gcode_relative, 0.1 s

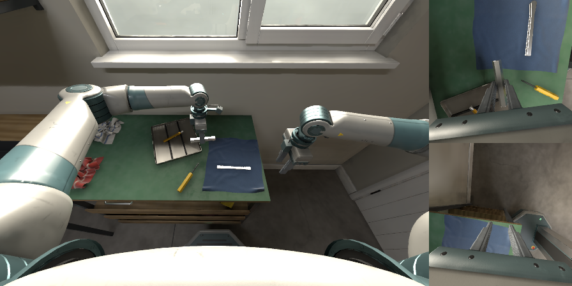R 432 -288 142, 0 0 -100, -100 1 0, 46. L 605 63 112, 1 0 -100, -99 -12 -1, 24. Base. Head 0 52. Camera 131 -1 688, 61 0 -79, 0 -100 0

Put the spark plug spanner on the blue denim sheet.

T2 G91 G1 X-10.7 Y-19.4 Z-3.5 A-0.2 B0.0 C-1.0 S18.9
